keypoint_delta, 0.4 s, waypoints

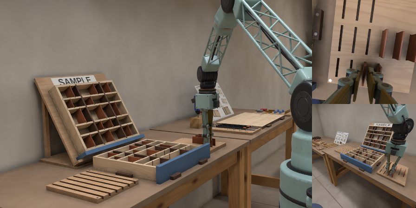R 260 419 1878, 0 100 0, 56 0 83, 16. Camera 477, 0 12 99, 100 2 0

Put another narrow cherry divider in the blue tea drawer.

R500501499509499514491499487
